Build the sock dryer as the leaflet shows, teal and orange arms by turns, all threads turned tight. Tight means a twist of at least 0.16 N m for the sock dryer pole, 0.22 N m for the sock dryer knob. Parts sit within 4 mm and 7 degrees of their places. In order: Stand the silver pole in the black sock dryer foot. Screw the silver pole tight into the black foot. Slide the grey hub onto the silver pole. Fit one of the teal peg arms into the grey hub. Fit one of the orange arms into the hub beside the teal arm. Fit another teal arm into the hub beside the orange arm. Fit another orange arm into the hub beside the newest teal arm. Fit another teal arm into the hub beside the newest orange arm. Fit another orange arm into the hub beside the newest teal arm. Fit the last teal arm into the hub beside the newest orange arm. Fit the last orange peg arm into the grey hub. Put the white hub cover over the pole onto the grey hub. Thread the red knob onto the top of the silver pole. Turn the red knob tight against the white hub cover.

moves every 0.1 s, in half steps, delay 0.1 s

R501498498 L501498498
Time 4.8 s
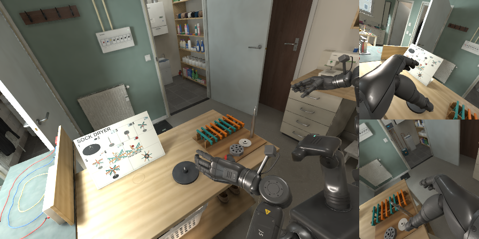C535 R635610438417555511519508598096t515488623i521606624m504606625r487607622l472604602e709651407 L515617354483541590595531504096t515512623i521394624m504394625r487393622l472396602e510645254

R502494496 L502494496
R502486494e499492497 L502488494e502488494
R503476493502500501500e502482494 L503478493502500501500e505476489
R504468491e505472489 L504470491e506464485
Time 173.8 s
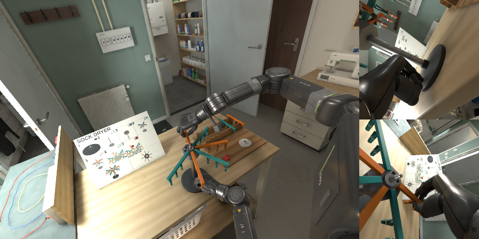C535 R490630403480592534403486481007t515536624i523557625m506558625r490543556l478542551e596584422 L497687368435574518537551423000t521456580i517449625m506457575r490460566l478462560e531666261

R494514500493502491500
R496510500
Rt502514495i499493498
R498500499t501512496i499494498m499494497 Li501503498
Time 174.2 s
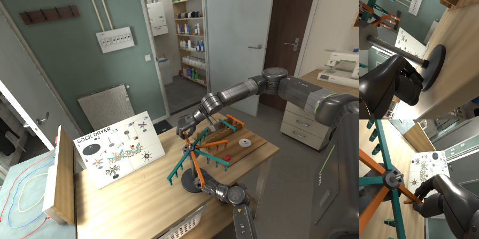C535 R490633403486594531402491482007t515536624i524557625m507558625r490543556l478542551e593584421 L497687368435574518537551423000t521456580i517449625m506457575r490460566l478462560e531666261

Rt501510497i499495499m499495498
Rt501508497m499496498
Rt501507498i499496499
R506498500500506500500t500504499i500498499m500498499
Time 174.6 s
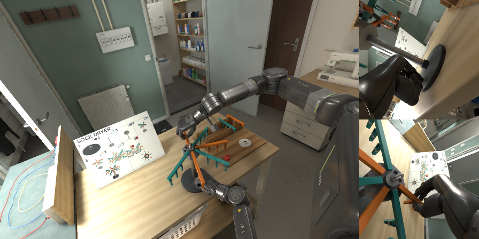C535 R490633403486594531402491482008t515535624i524557626m506558625r490543556l478542551e593584421 L497687368435574518537551423000t521456580i517449625m506457575r490460566l478462560e531666261

R519500501500518500500t500501500i500500499m501500500e510490502
R535500500500530500500t500499500i500501500m500501500e514492504 Le501498498
R545500495501534498500i500502500m500502500
R548496490500534500500t500498500i500502500m500503500
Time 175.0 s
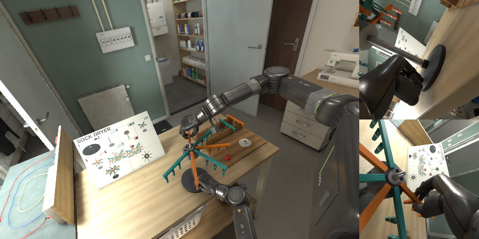C535 R495633403490594532401491496011t515533624i524559626m506559625r490543556l478542551e594583422 L497687368436574518537551423000t521456580i517449625m506457575r490460566l478462560e531667261

R548500483500534500500t500498500i500502500m500504500
R543500479500534500500t500493500i500508500m500507500r500498503l500499503
R535500478501534498500i499509499r500497504
R522488483501526498500t500496500i500506500r500498506l501498506
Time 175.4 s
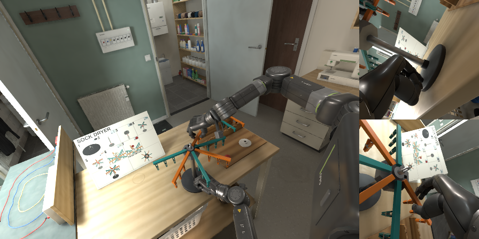C535 R505633401497594534402490520020t515529624i524565626m506565625r490542557l478541552e596583422 L497687368435574518537551423000t521456580i517449625m506457575r490460566l478462560e531666261

R508468491i500501500l500499503
R505450509498500499500r500500503l500500503
R514442528498492499500r500500502l500500502e541468506
R534452553499484497500r500500502
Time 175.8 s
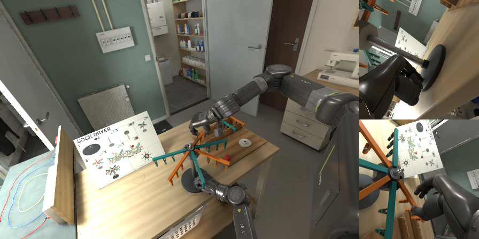C535 R508626400500594534404491527026t515527624i524568625m506567625r490540563l478540557e596581422 L497687368436574519537551423000t521456580i517449625m506457575r490460566l478462560e531666261

R554474573496474498500r500500502
R567494589496468498500r500500502l500500501
R569502594496468498500
R567508593496468498500
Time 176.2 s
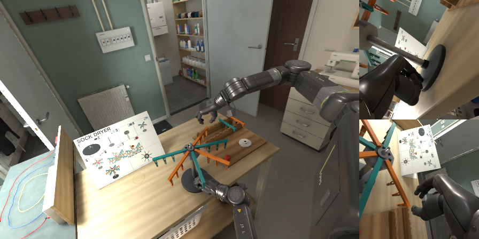C535 R519622416496595531401492510026t515527624i524567625m506567625r490540565l478540558e616580424 L497687368435574518537551423000t521456580i517449625m506457575r490460566l478462560e531666261

R566514591496468498500l500499501
R564524590498468499500
R564536590498470499500l501499501
R561548587498470499500
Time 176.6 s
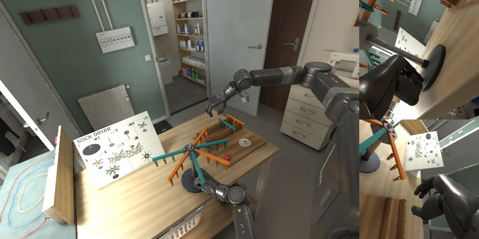C535 R532625434490596527401493488026t515527624i524567625m506567625r490540566l478539559e636584422 L497687368435574518537551423000t521456580i517449625m506457575r490460566l478462560e531666261

R559556581498470499500
R554564577499472497500
R551570574499474497500e507510499
R548574570498474499500
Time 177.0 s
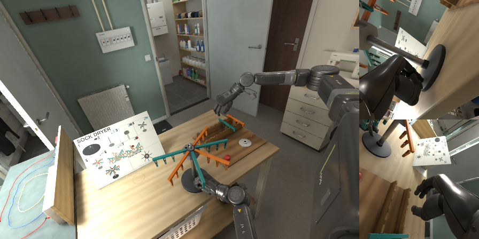C535 R544637451486596523405493470026t515527624i524567625m506567625r490540566l479539560e643588420 L497687368435574518537551423000t521456580i517449625m506457575r490460566l478462560e531666261

R548576570498474499500
R545580563498476499500
R542584559498478499500
R533586546499484497500
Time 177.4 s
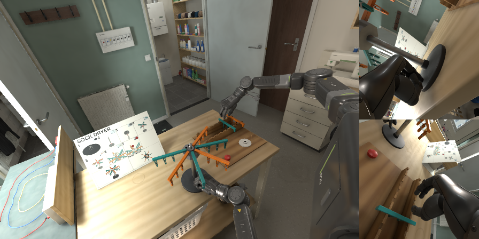C535 R554653464482597518411492454026t515527624i524567625m506567625r490540566l479539560e640591421 L497687368435574518537551423000t521456580i517449625m506457575r490460566l478462560e531666261

R517586527501490498500
R506578511
R501560503
R499536502e484512502
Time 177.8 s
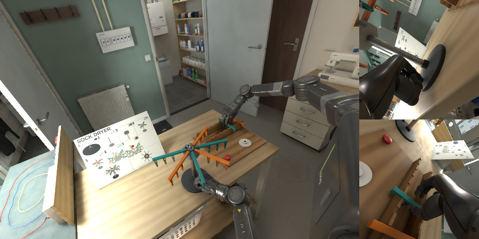C535 R558670470482597517415493449026t515527624i524567625m506567625r490540566l479539560e633599422 L497687368435574518537551423000t521456580i517449625m506457575r490460566l478462560e531666261

R498516499
hold
hold
hold
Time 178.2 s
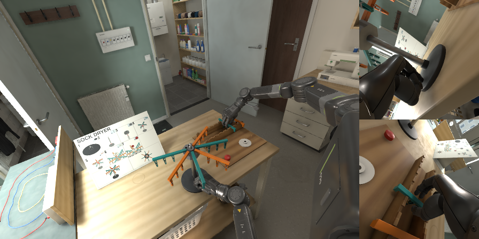C535 R558673470482597517414493449026t515527624i524567625m506567625r490540566l479539560e631600422 L497687368435574518537551423000t521456580i517449625m506457575r490460566l478462560e531666261

R498500499499500502500t500505500i500495500m500496500
R498504499497498501500
R498504499497498501500t500505500i500495500m500496500
Rt500504500i500495500m500496500
Rt500504500i500495500m500496500
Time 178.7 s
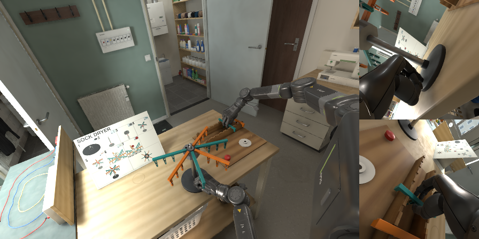C535 R558674470481597516415492448017t515531624i524563625m506563625r490540566l479539560e630601422 L497687368435574518537551423000t521456580i517449625m506457575r490460566l478462560e531666261

Rm500496500
Rt501510497i499495498m500496498r500500499l500500499
Rt502520492i498490496m500492496r500500497l500500497
Rt503524490i498488495m499490495
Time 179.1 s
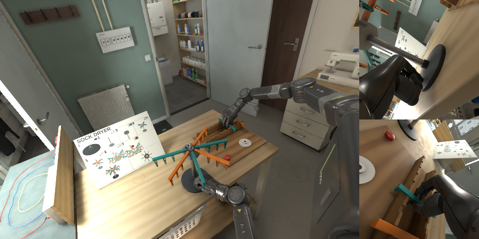C535 R558674470481597516415491448009t515534624i524559625m506559625r490540566l479539560e630601422 L497687368435574518537551423000t521456580i517449625m506457575r490460566l478462560e531666261

R498494499t502521492i498489496r500500497l501500497
R498476499t502521491i497488495r500500497l501501497
R498456499i497489496
R498432499t503520492m500491496r500500497l500500498
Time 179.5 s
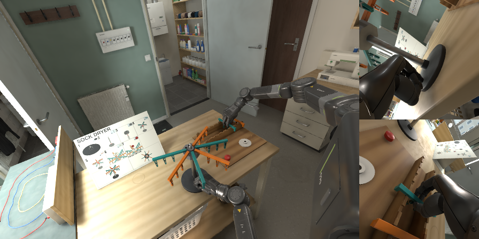C535 R558673470481597516415491448007t515537624i524558625m506559624r490540562l479539556e630600422 L497687368435574518537551423000t521456580i517449625m506457575r490460566l478462560e531666261

R496412498t503519493r500500497l500500498
R491398492500502500500
R480392481t502517494i499490497m500492497r499501498l500501498
R463398465501504503500t502516494i499491497m500493497e523464497
